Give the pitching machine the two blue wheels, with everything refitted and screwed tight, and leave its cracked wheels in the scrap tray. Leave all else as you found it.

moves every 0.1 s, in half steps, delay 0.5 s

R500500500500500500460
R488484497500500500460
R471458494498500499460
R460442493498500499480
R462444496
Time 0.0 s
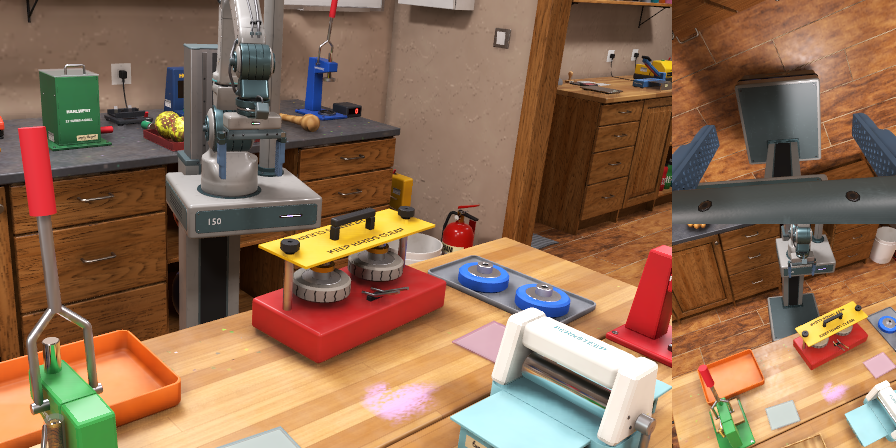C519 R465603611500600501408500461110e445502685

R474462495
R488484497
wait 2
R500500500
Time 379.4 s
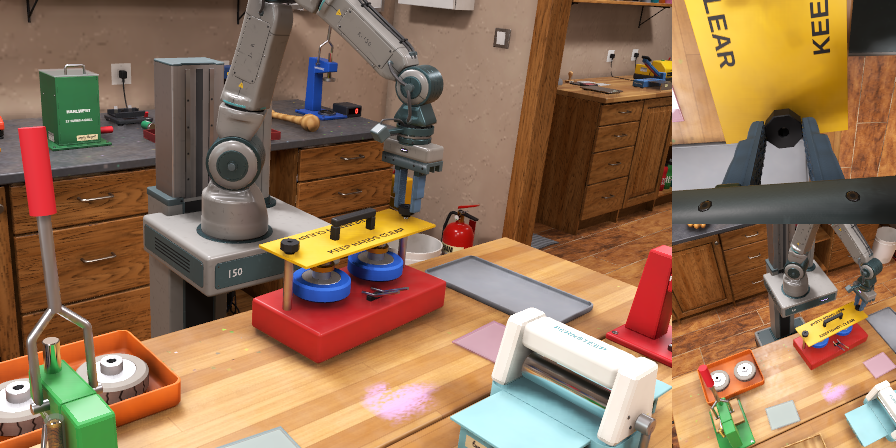C519 R543604575500600501447499585030e477503613

hold
R500500500
R502500501498492499500
R500500500500454500500
R498500499500414500500
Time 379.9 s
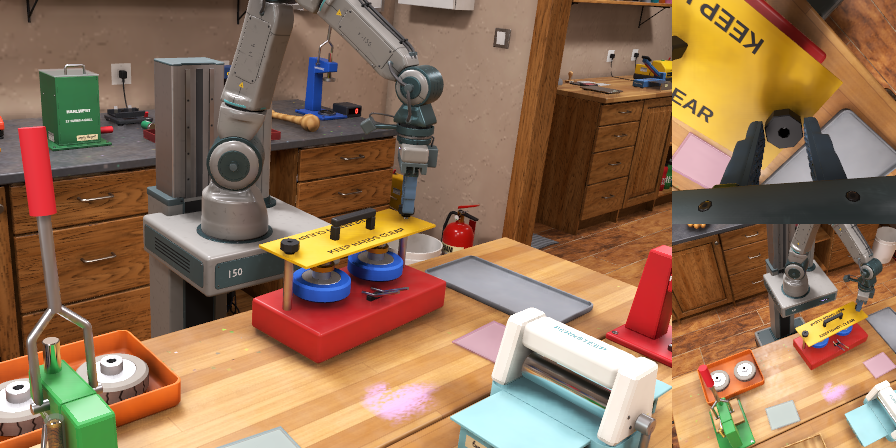C519 R542604574500600501507499600041e477503614

R501500498500396500500
R500500500500392500500
R500500500500390500500
R500500500500390500500
R500500500500392500500
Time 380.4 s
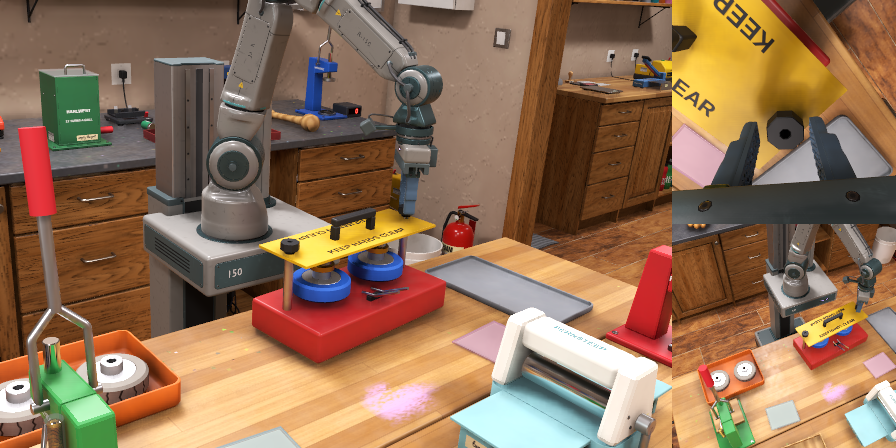C519 R542604574500600500475500597041e477503613

R500498500500392500500
R500498500498392499500
R500500500498392499500
R500500500499390502500
R500500500499390502500
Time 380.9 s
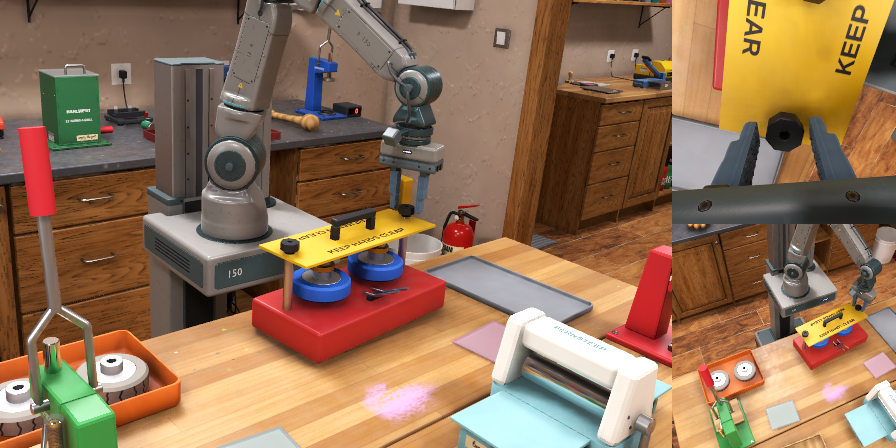C519 R543604574500600501404500528041e476503612

R500500500500392500500
R498500499500392500500e501500504
R500500500500392500500
R502500501499392502500
R499500498498392501500
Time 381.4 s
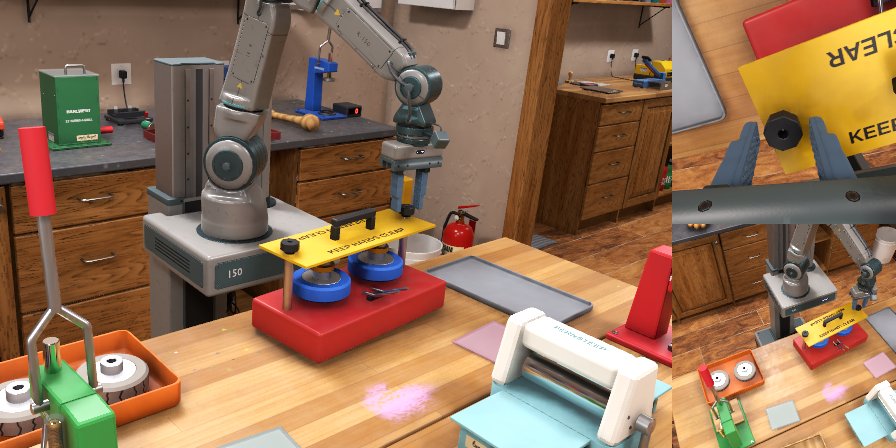C519 R543604574500600500426500433041e475503611

R498500499500392500500
R499498502500392500500
R500500500500390500500
R500500500500390500500
R500500500500392500500
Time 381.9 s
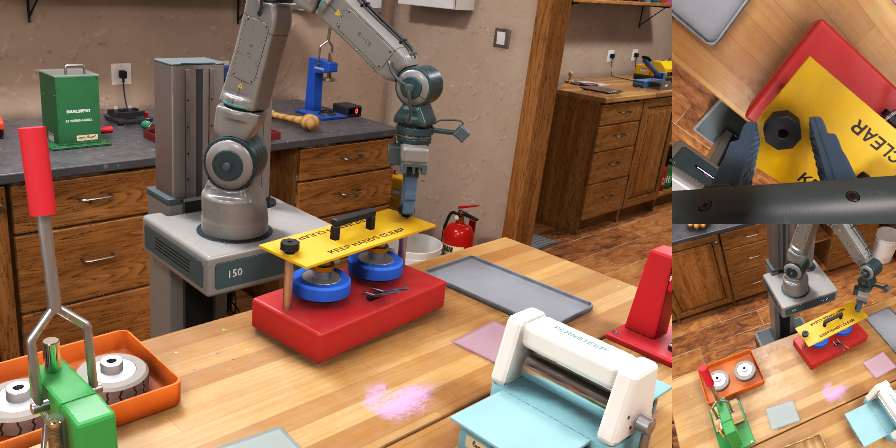C519 R543604574500600500519500402041e476503611

R500500500498392499500
R500500500498392499500
R500500500500392500500
R500500500500396500500
R501500498500418500500
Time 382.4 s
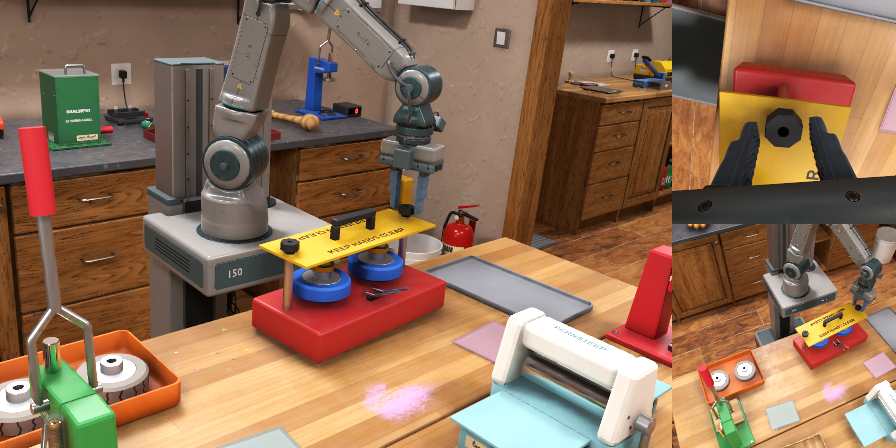C519 R543604574500600501594500465041e475503610

R500498500500444500500
R498500499500470500500
hold
R500500500
R500500500500502500460
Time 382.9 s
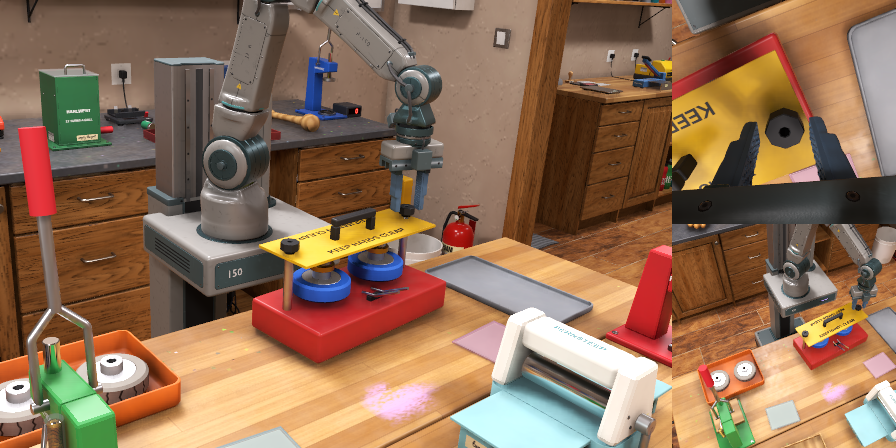C519 R543604574500600500584500555041e475503609

R500500500
hold
hold
hold
hold
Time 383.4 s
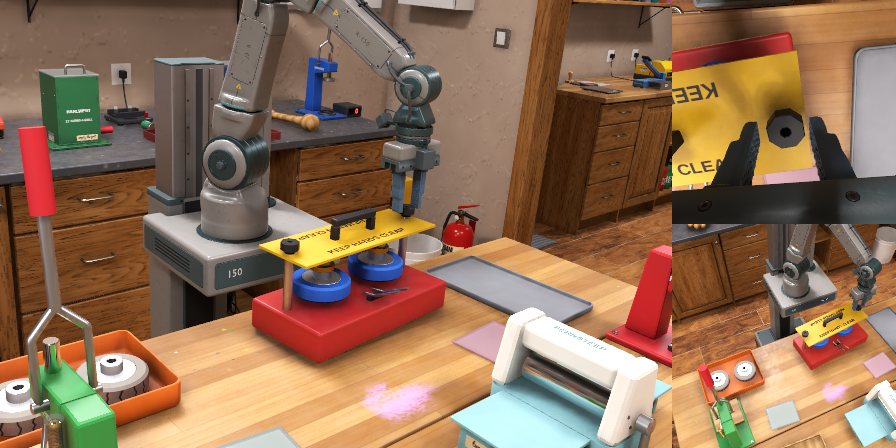C519 R543604575500600500576500565031e474503609

R498500499500544500500
R498500499500590500500
R498500499500608500500
R498500499500610500500
R498500499500610500500
R500500500500608500500
R500500500500608500500
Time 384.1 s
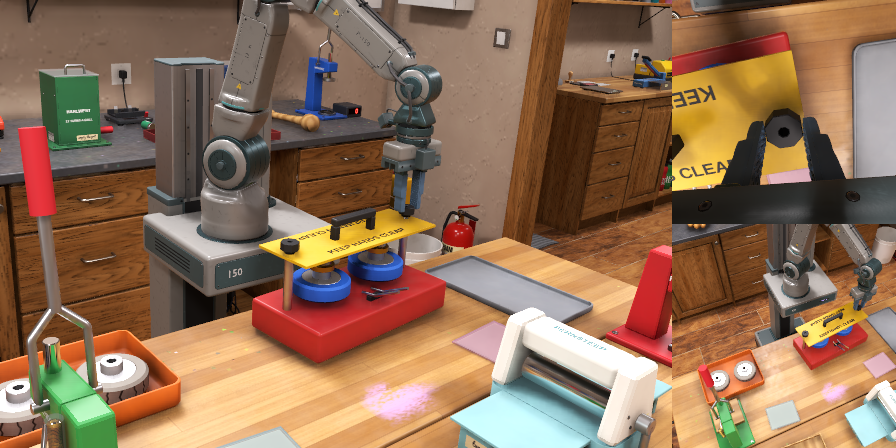C519 R543604575500600500588500547031e474503610

R501500498501608498500
R501500498501608498500
R501500498501610498500e506500508
R501500498500610500500
R501500498500608500500
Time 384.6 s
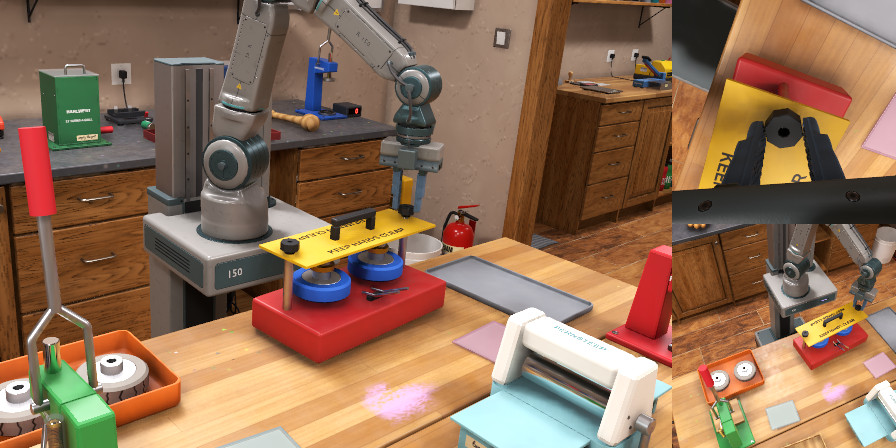C519 R542604575500600500586500449031e475503610

R501500498501608498500
R501500496501610498500
R501500496501610498500
R501500496501608498500
R501500496501608498500
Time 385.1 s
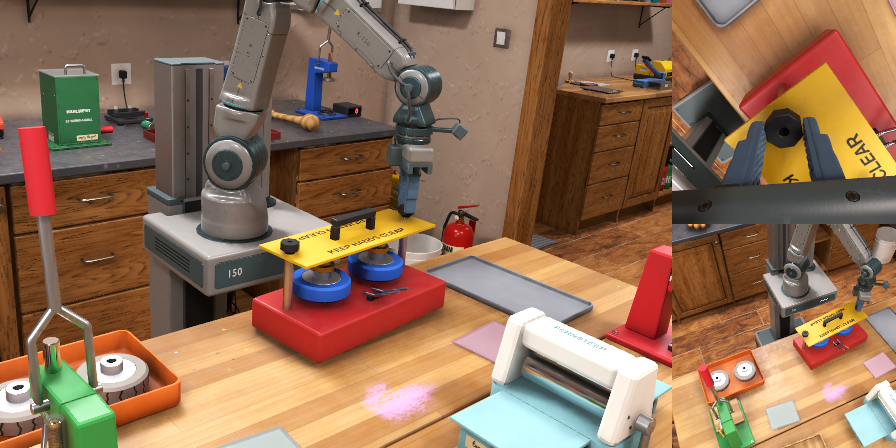C519 R542604575499600500501500400031e476502611

R501500496501610498500
R501500496501610498500
R499500496499608498500
R499500496499608498500
R499502496499610498500
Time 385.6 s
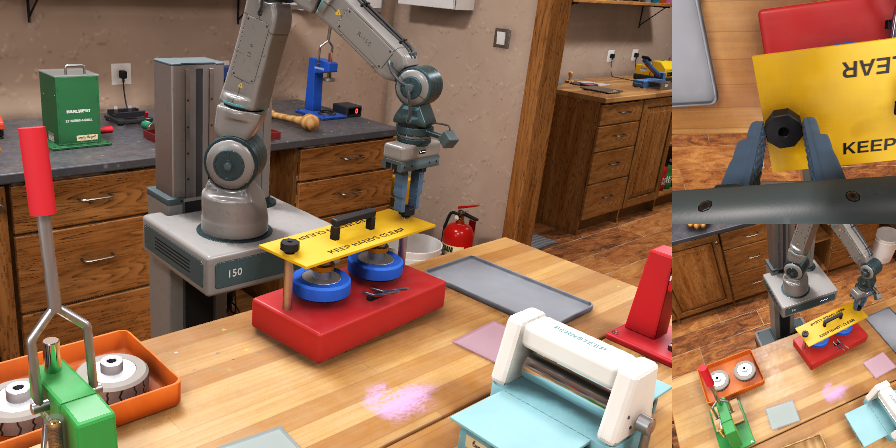C519 R542604575499600500415499447031e476503612

R499502496499610498500
R499502496499610498500
R499502496498608499500
R497502495500604500500
R497502497500584500500e504502509
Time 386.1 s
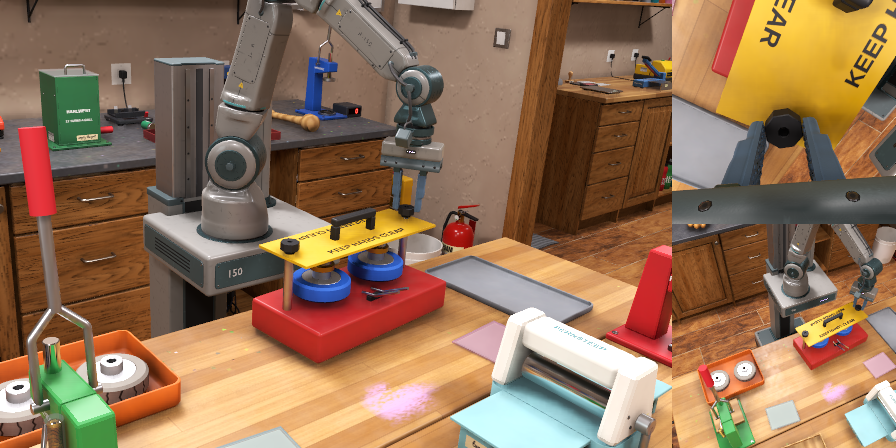C519 R543604575499600501411499545031e477503613

R497502497498556499511
R497502497500528500500
R499500498500510500500
hold
R500500500500492500500
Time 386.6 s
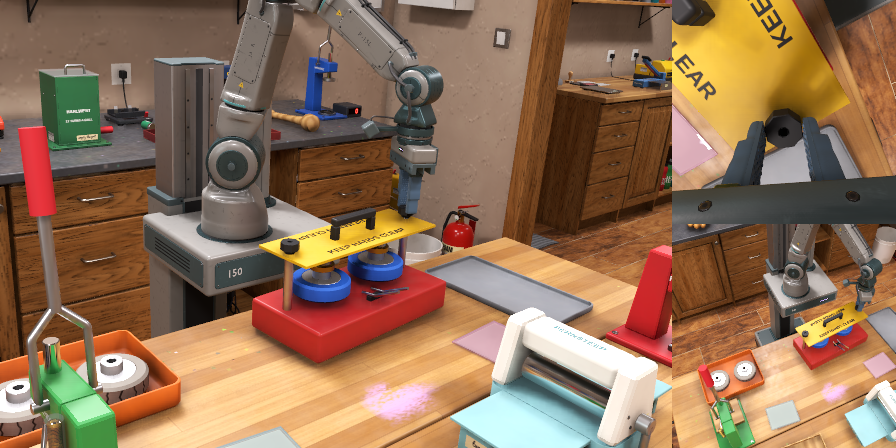C519 R543604575500600501488499599030e477503614

R500500500500454500500
R500500500499414502500
R500500500499394502500
R500500500500392500500
R498500499500392500500
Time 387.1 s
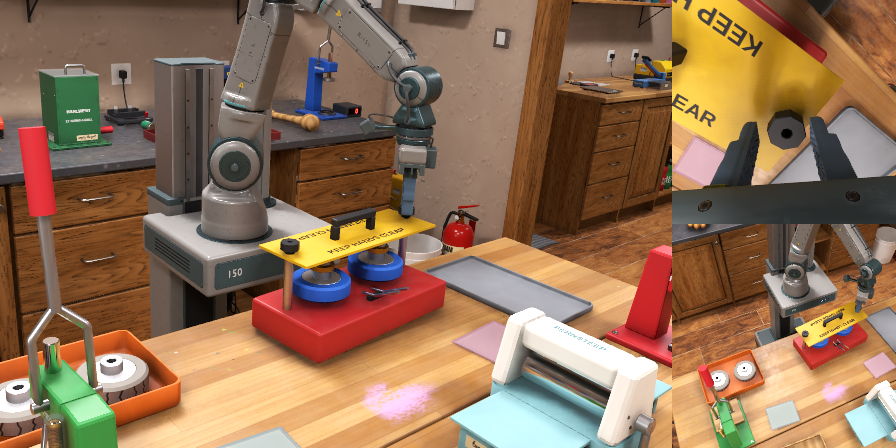C519 R543605574500600500507500600041e477503614

R498500499500392500500
R500500500500390500500
R500498500500390500500
R500498500500392500500
R500500500500392500500
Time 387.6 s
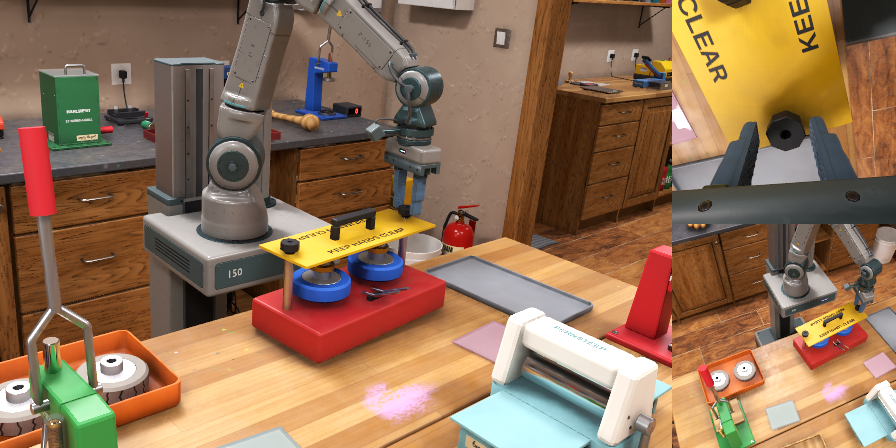C519 R543605574500600500431500572041e477503613

R500500500500392500500
R500500500500392500500
R500500500500392500500
R500500500498392499500
R500500500498392501500
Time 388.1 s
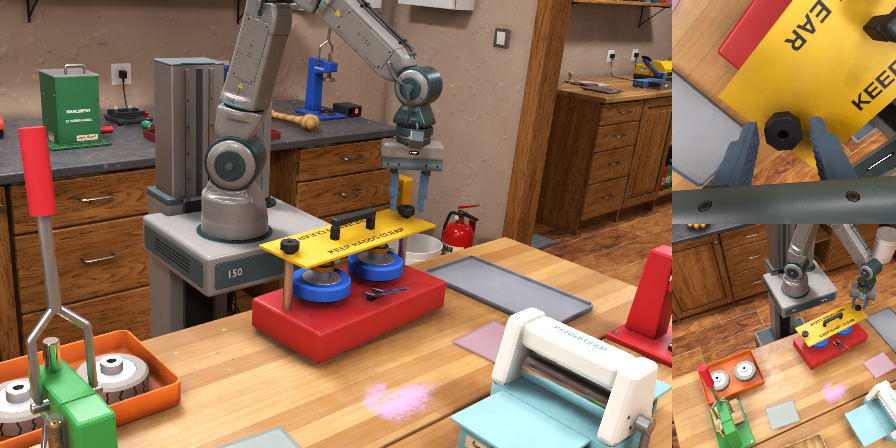C519 R542605574500600500403500478041e476503612

R500500500499390502500
R500500500500390500500
R500500500500392500500
R498498499500392500500
R500500500500392500500
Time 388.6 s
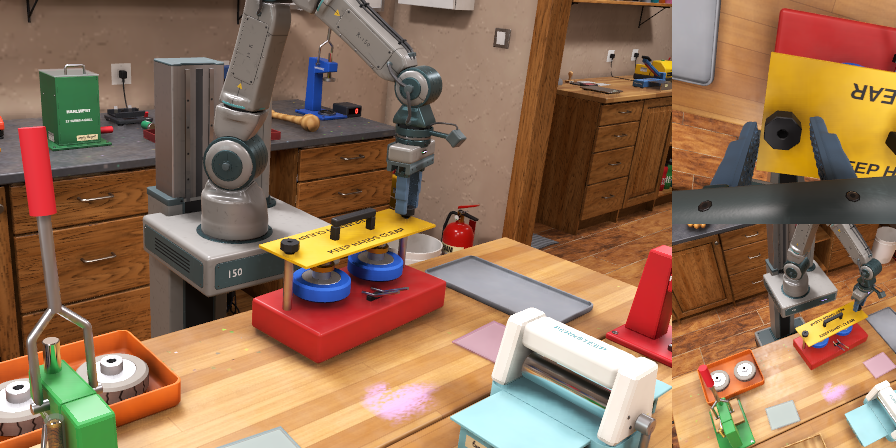C519 R543605574500600500468500405041e475503611

R500500500500392500500
R500500500498392499500
R500500500498392499500
R500500500499390502500e503500505
R500500500499390502500
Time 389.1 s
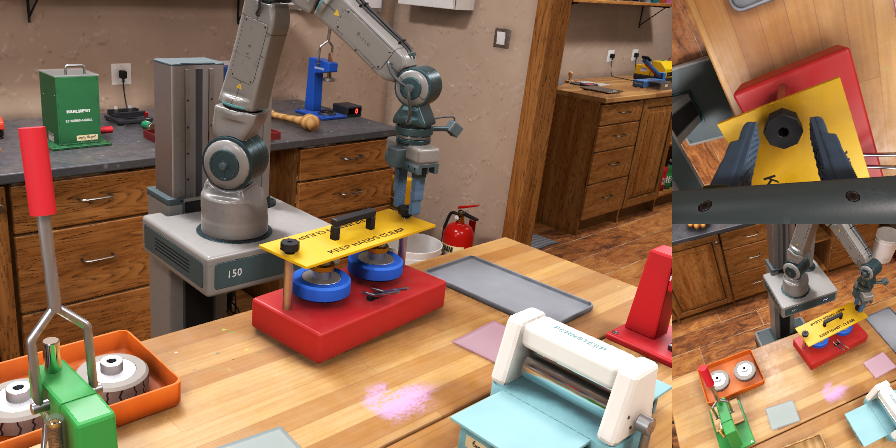C519 R542604574500600501565500424041e475503610

R500500500500396500500
R499498498500418500500
R498498499500444500500
R502500501500472500500
hold
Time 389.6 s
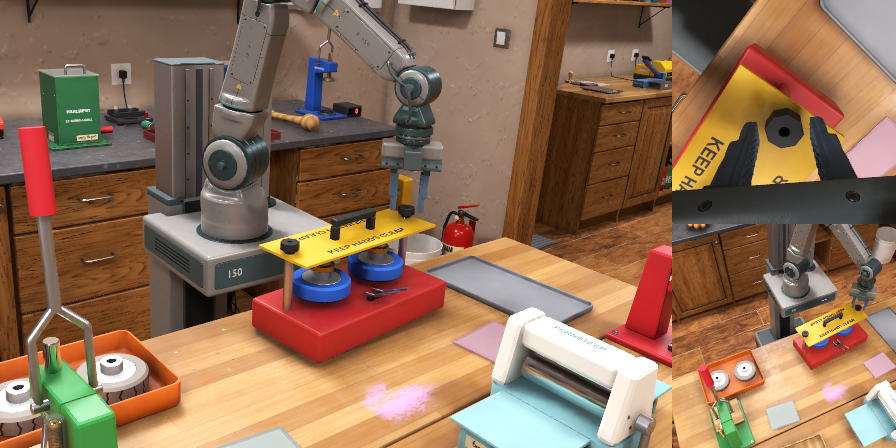C519 R543605574499600500599500516041e475503610

hold
R498500499500500500460
hold
hold
hold
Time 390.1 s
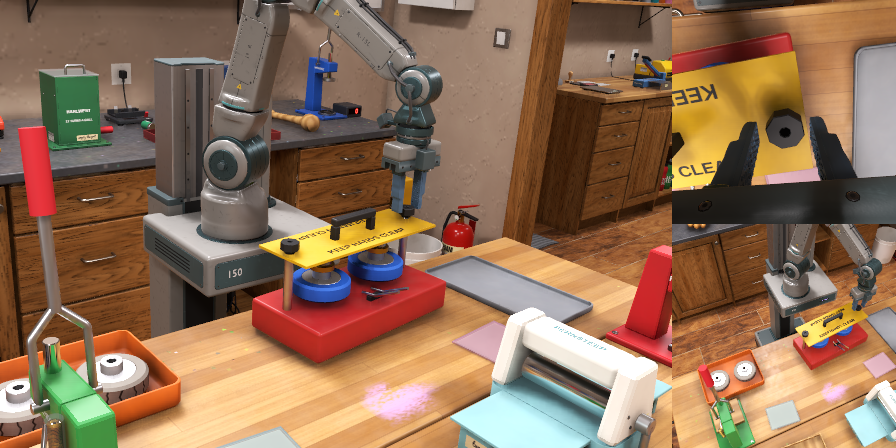C519 R543604574500600500576500565041e475503610

hold
hold
R498500499500546500500
R498500499500592500500
R498500499500608500500
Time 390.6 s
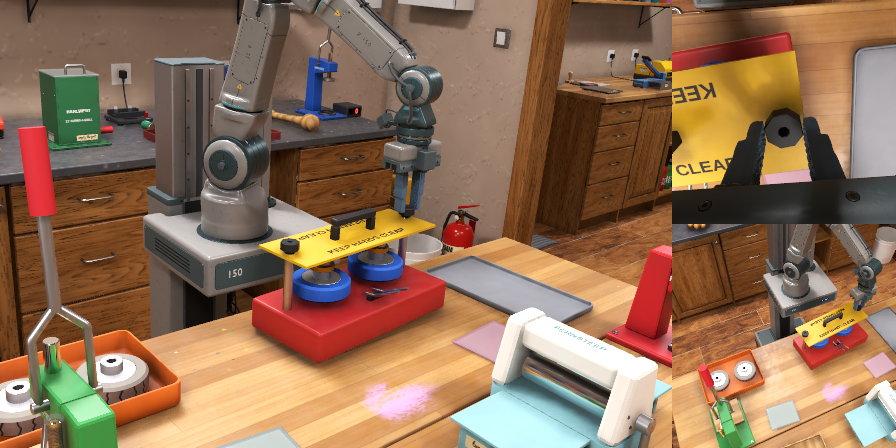C519 R543604575500600500576500566031e475503610

R498500499500608500500
R498500499500608500500
R500500500501608498500
R500500500501608498500
R501500498500610500500
R501500498500610500500
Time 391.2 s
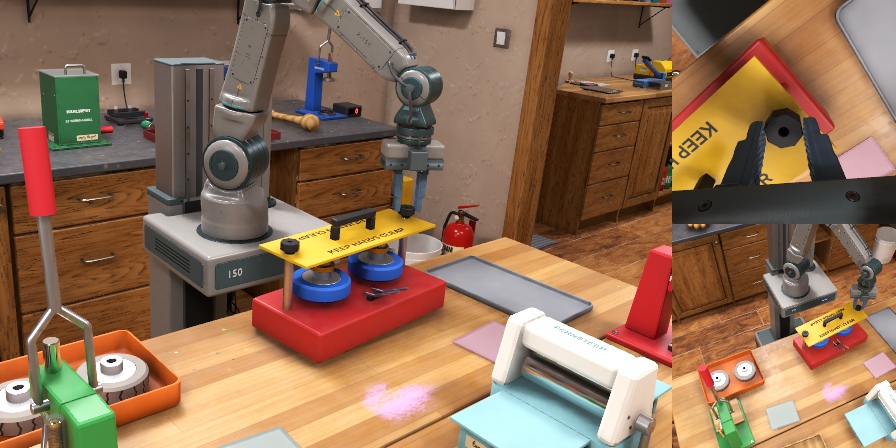C519 R543605574500600500600500497031e475503610

R501500498501608498500
R501500498501608498500
R501500498500610500500
R501500498500610500500
R501500496500608500500
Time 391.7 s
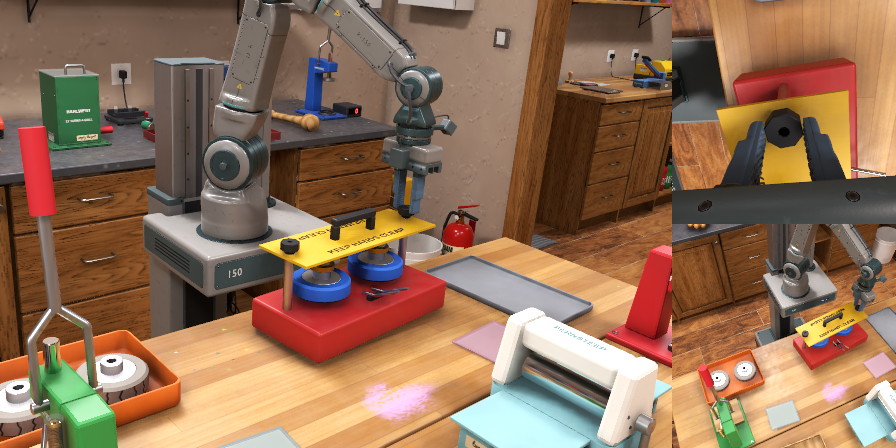C519 R542605575499600500550501413031e475503610

R501500496500608500500
R501500496498610499500
R501500496498610499500e504500509
R501500496501608498500
R501502496498608499500
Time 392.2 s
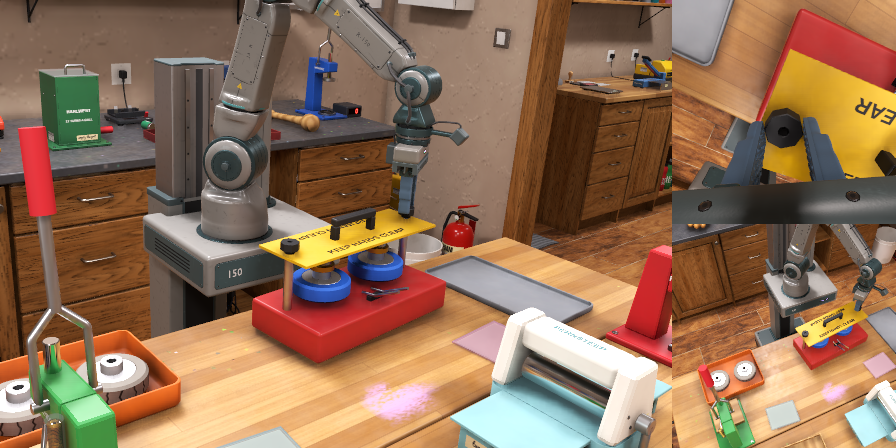C519 R542605575499600501452500412031e476503611

R499502496498610499500
R499502496501610498500
R499502496501608498500
R499502496498608499500
R499502496498608499500
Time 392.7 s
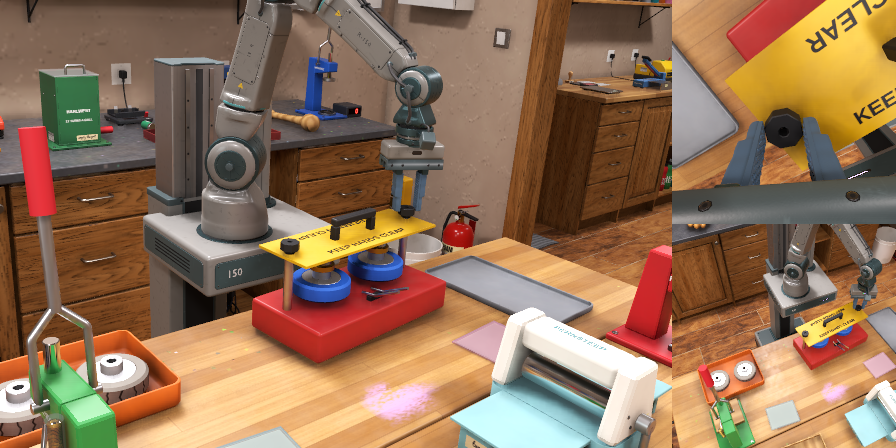C519 R543605575499600500400499495031e476503612

R497502495500610500500
R497502495500606500500
R497502497500582500500
R497502497500556500510
R497502497500530500500
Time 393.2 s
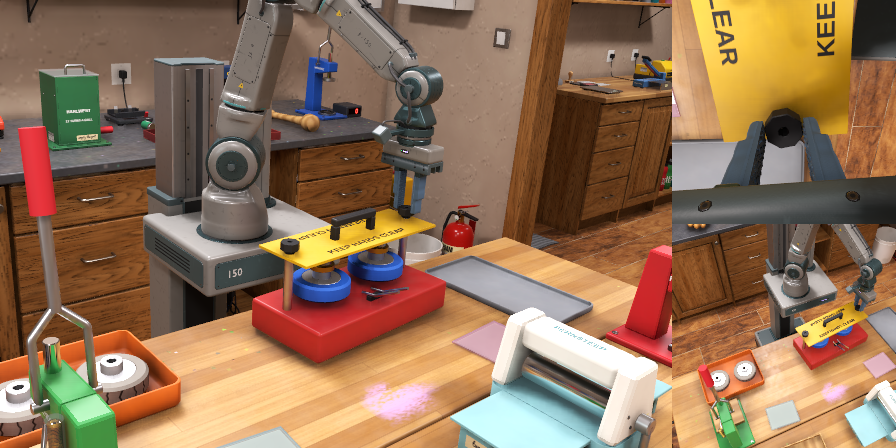C519 R543605575500600501444499583031e477503613

hold
hold
R500500500500492500500
R500498500500454500500
R500498500498414499500
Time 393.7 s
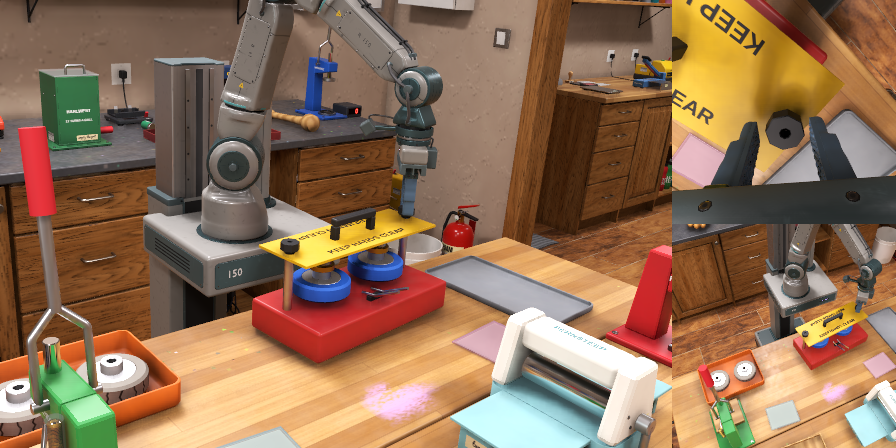C519 R542605574500600501507499600041e477503613

R500500500498394499500
R500500500499392502500
R500500500499392502500
R500500500500390500500
R498500499500390500500
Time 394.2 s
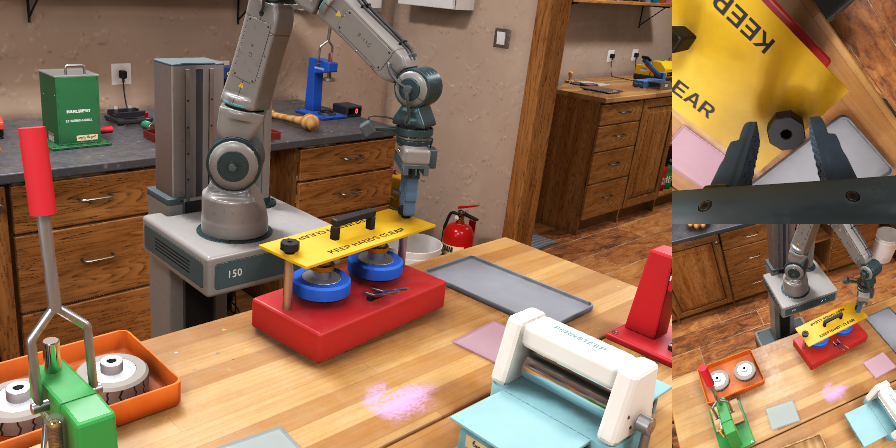C519 R543605574500600500475500597041e477503613

R500500500500392500500
R500500500500392500500e503500503
R500498500499392502500
R499500502499392502500
R500500500500392500500
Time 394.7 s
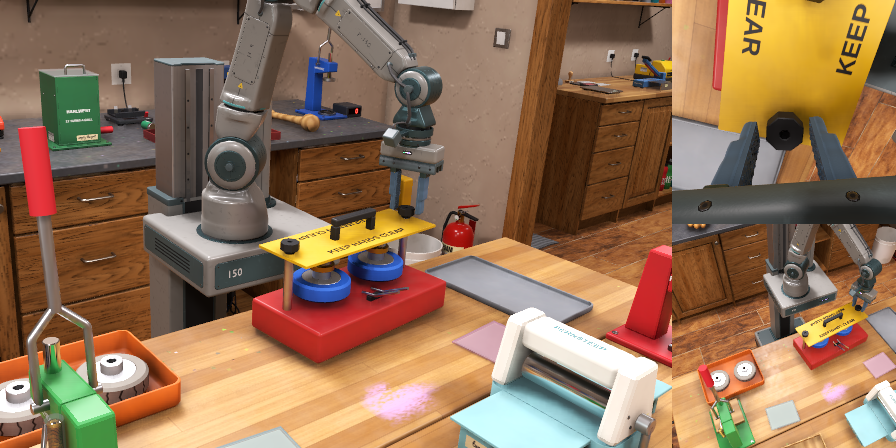C519 R542605574500600500404500528041e476503612

R501500498500392500500
R500500500500392500500
R500500500500390500500
R500500500500390500500
R498498499498392499500
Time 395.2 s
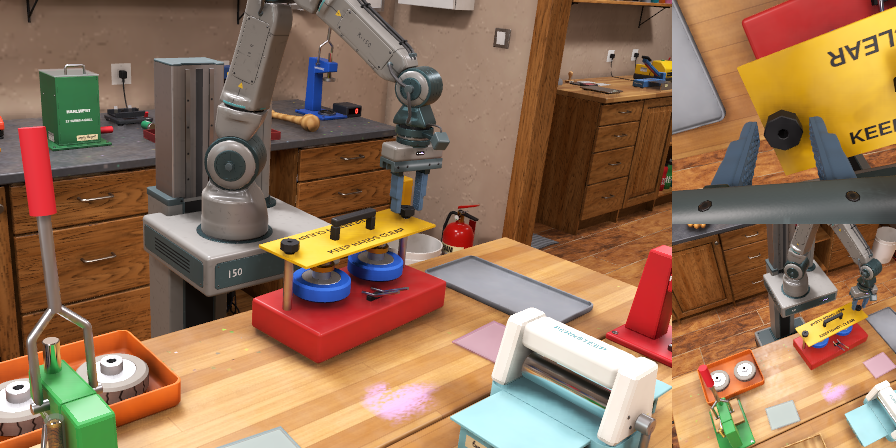C519 R543605574500600500426500433041e476503612

R500500500498392499500
R500500500499392502500
R500500500499392502500
R500500500500392500500
R500500500500390500500
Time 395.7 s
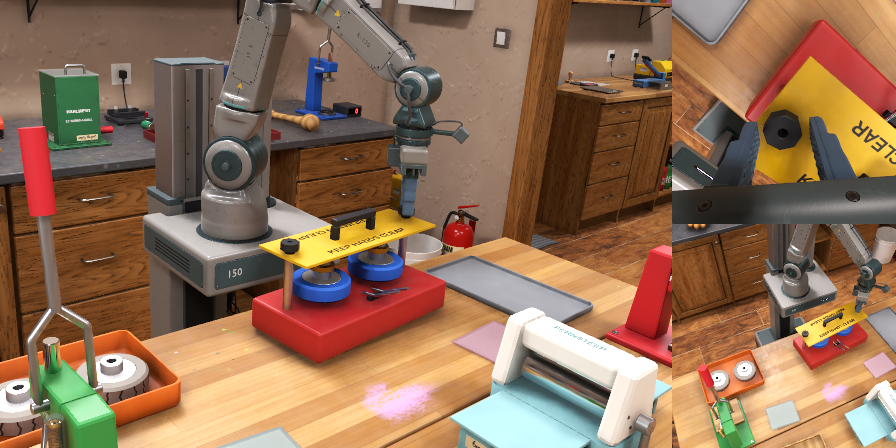C519 R543605574500600500519500402041e475503611

R500500500500390500500
R501500498500392500500
R498498499498392499500
R498498499498396499500
R500500500500418500500
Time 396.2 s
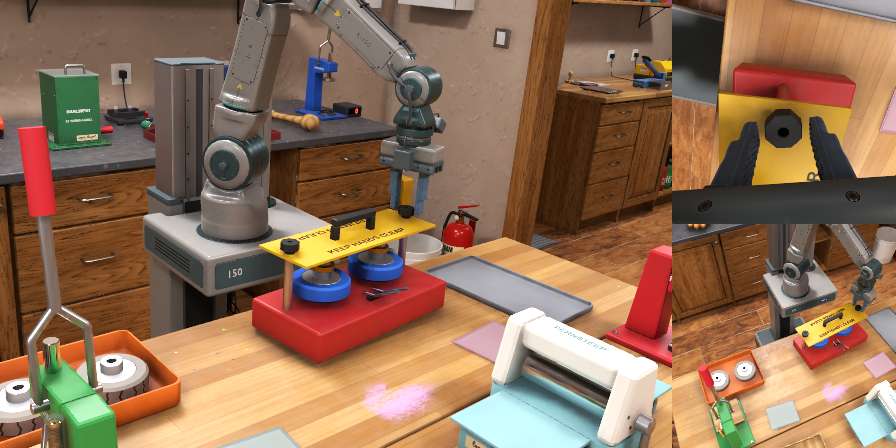C519 R542605575500600500594500465041e475503610

R502500501500444500500
R500500500500472500500
hold
hold
R500500500500500500460
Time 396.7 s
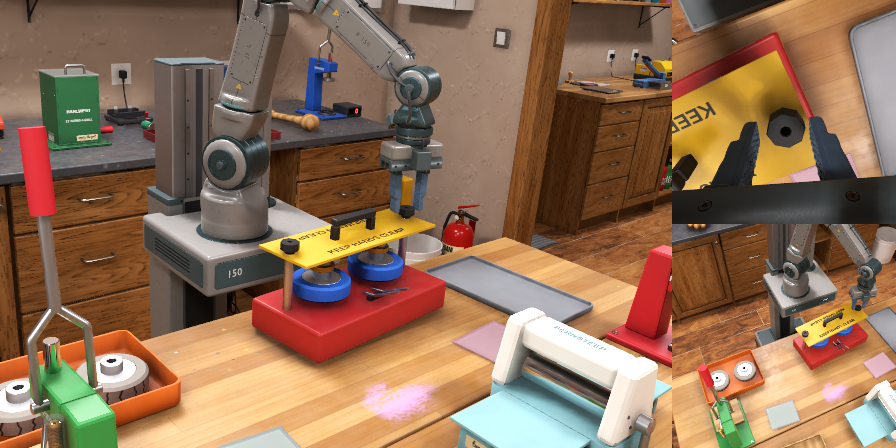C519 R542605574500600500583500555041e475503609

hold
R500500500
hold
hold
hold
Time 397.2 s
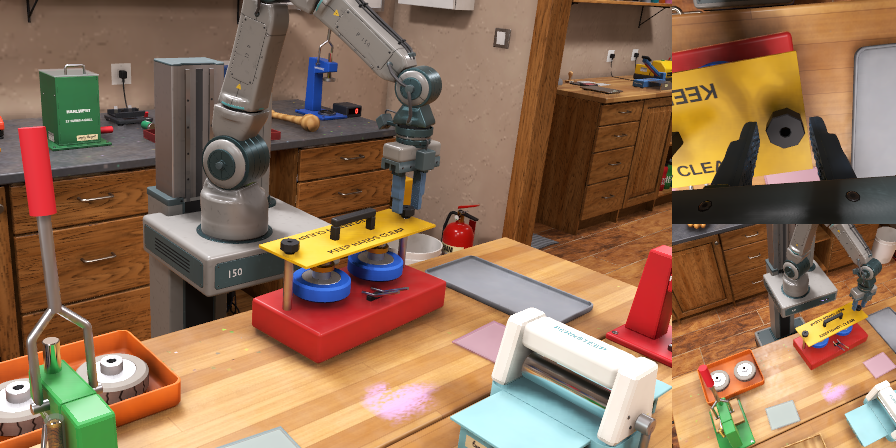C519 R542605574500600500576500565035e474503609

R499500498500546500500
R499500498500590500500
R499500498500608500500
R499500498500610500500
R499500498500610500500
R501500498501608498500e506500508
R501500498501608498500
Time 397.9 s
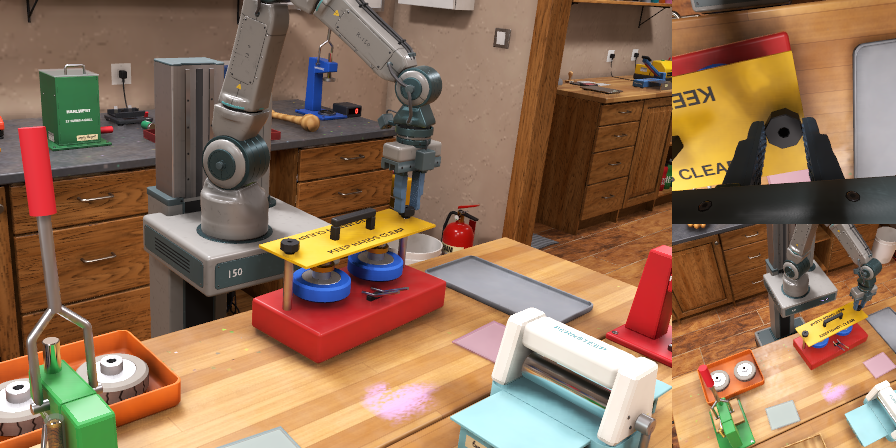C519 R543605575500600500589500547030e475503609

R501500498501610498500
R501502498501610498500
R501502498501608498500
R501502498501608498500
R501502498500610500500
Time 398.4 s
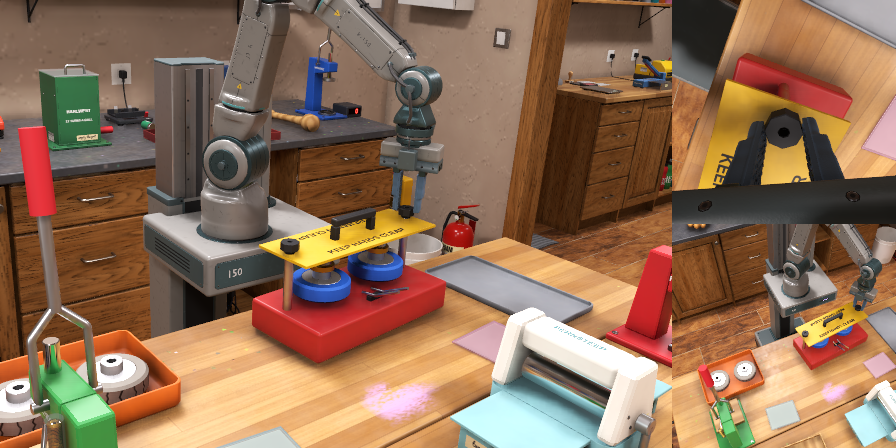C519 R542605575500600500586500449030e476503611

R501502498500610500500
R501502496500608500500
R501502496501608498500
R501502496501608498500
R501502496501610498500
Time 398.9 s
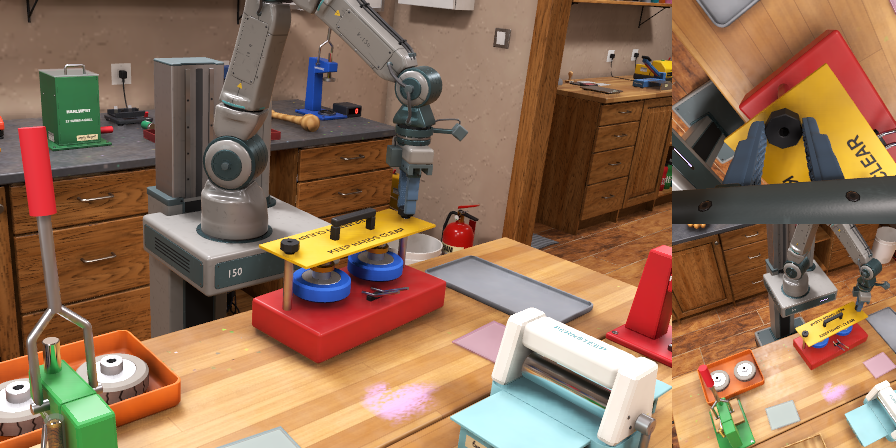C519 R542605575500600500501500400030e476503611

R501502496501610498500
R499502496501608498500
R499502496501608498500
R499502496501610498500
R499502496500610500500
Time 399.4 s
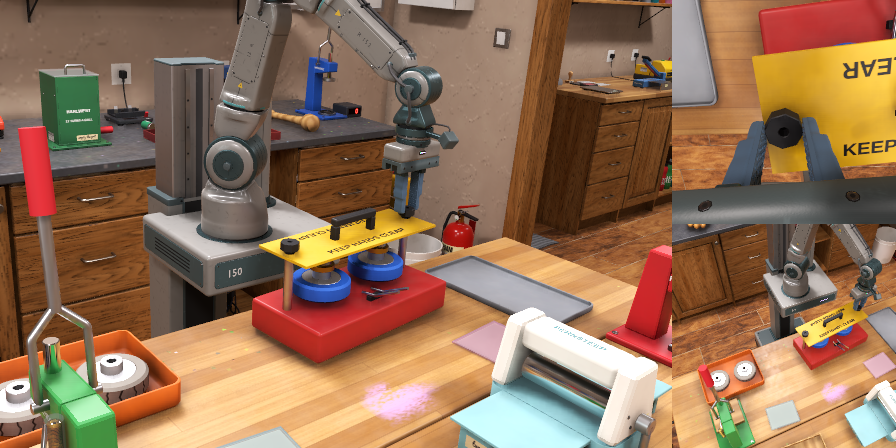C519 R542605575500600500415500447030e476503612

R499502496498608499500
R499502496498608499500e503502511
R499502496500610500500
R499502498500606500500
R499502498498582499500
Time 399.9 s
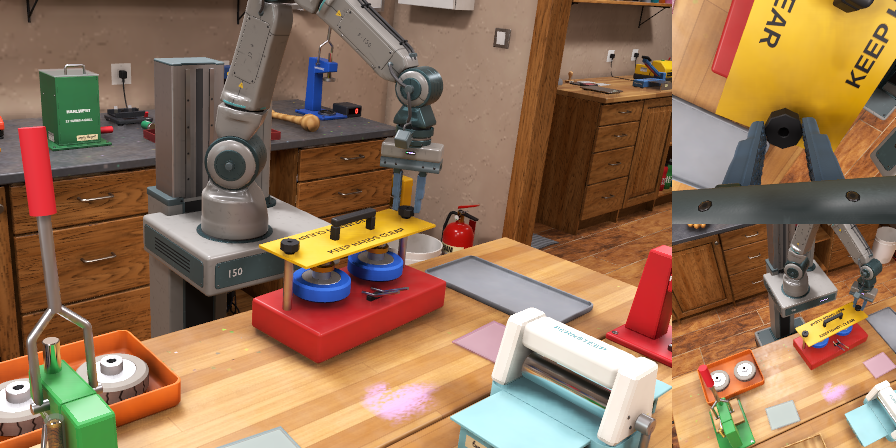C519 R543605575500600501411499545030e477503612

R499502498498556499512
R499502498498530499500
R499502498
R500500500500500500500
R500500500500492500500
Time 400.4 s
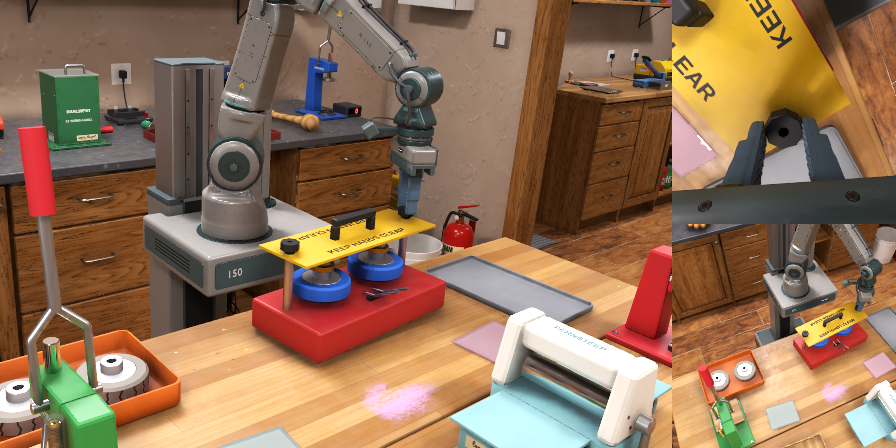C519 R543605575500600501489499599030e477503614

R500500500500454500500
R500500500500414500500
R498500499500396500500
R500500500500392500500
R500498500500390500500
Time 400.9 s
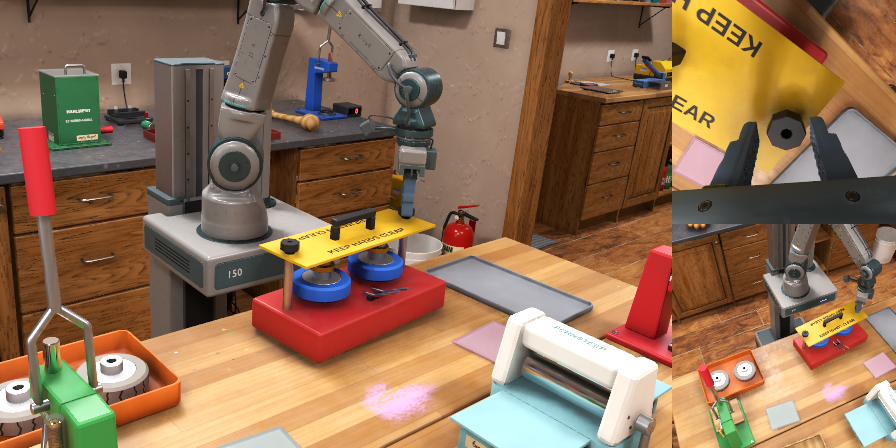C519 R542605574500600500507500600042e478503614

R500498500500390500500
R500500500500392500500
R500500500500392500500
R500500500498392499500
R500500500498392499500
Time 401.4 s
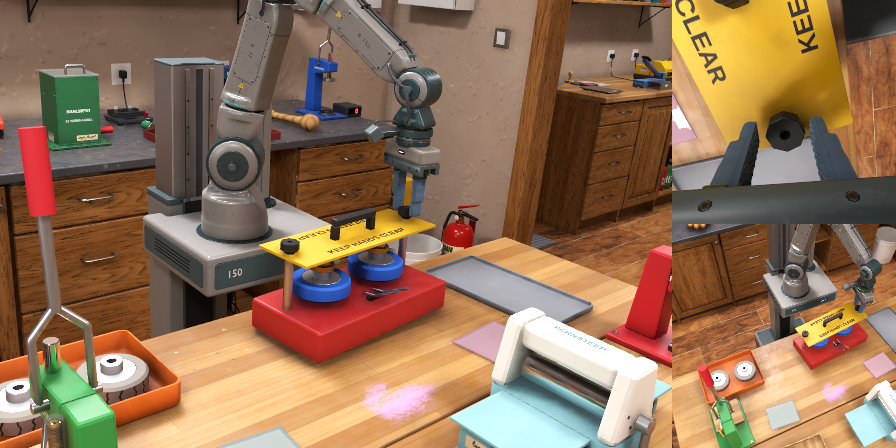C519 R543605574500600500431500572042e477503613

R498500499499390502500
R498500499499390502500
R500500500500392500500
R500498500500392500500
R500500500499392502500
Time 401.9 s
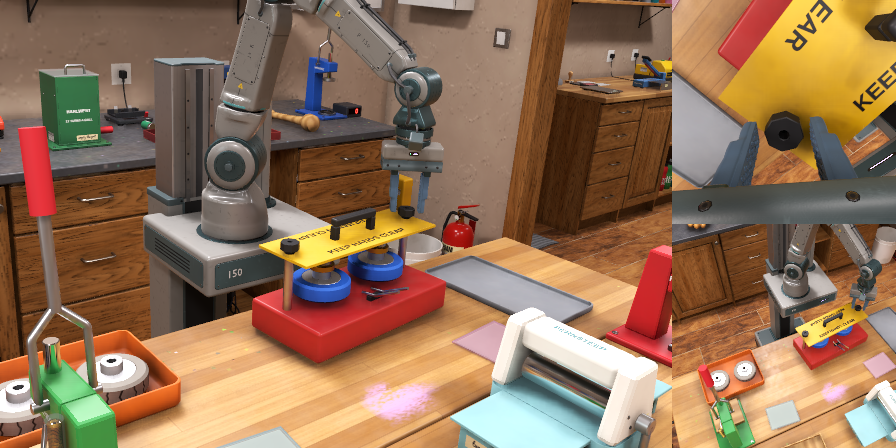C519 R543605574501600500402501478042e476503612

R500500500499392502500
R500500500500392500500
R500500500500392500500
R500500500500392500500
R501500498500390500500
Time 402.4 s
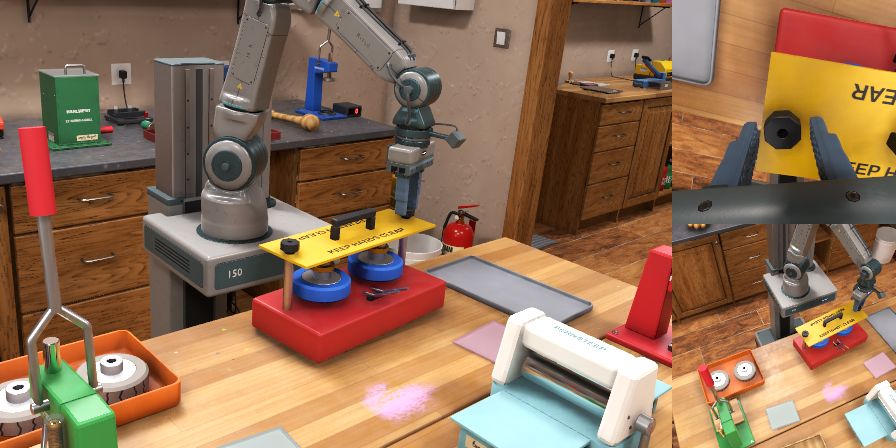C519 R542605574500600500468500405042e476503611

R500498500498390499500e501498504
R500498500498392499500
R499500502500392500500
R499502498500392500500
R499500498500392500500
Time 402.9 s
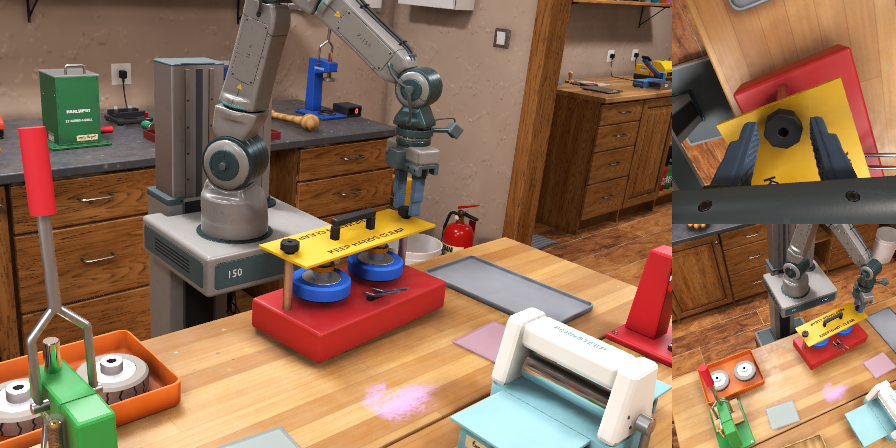C519 R543605575500600501564501423042e475503610

R499498502500396500500
R499500502500416500500
R501500498500444500500
R500500500500472500500
R500500500
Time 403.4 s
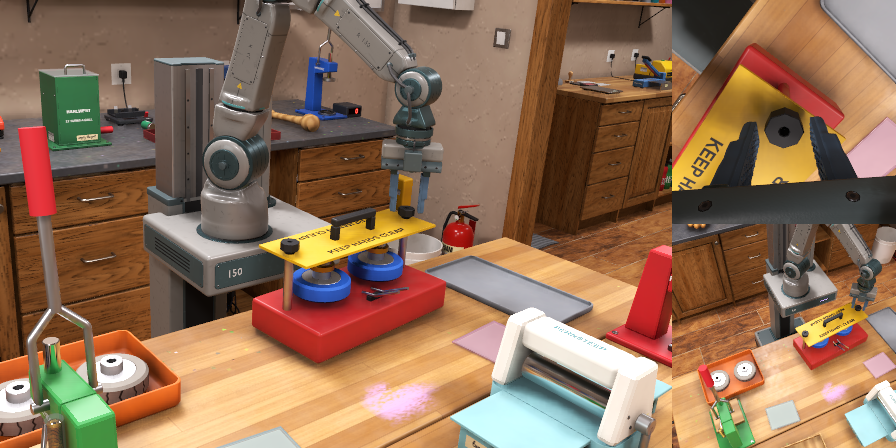C519 R543605574500600500599500515042e475503610

hold
R501500498500500500460
hold
hold
hold
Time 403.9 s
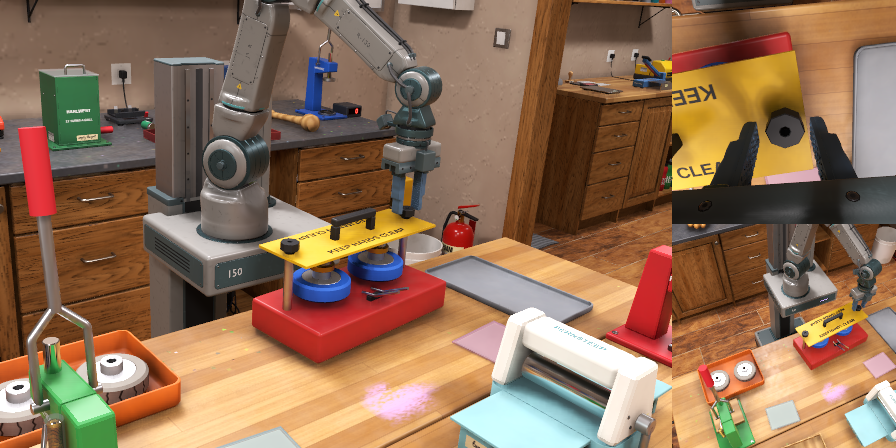C519 R543605574500600501576500565042e475503609

R498500499
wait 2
R498500499500546500500
R498500499500594500500
R498500499500610500500
R498500499500610500500
R498500499500610500500
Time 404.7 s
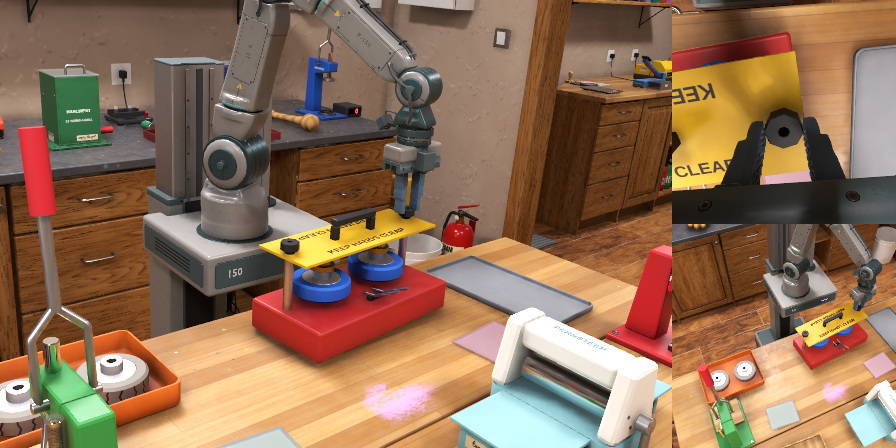C519 R543605575500600501575500566031e475503609

R500500500500610500500
R500500500500610500500
R501500498500612500500
R501500498501612498500
R501500498501610498500
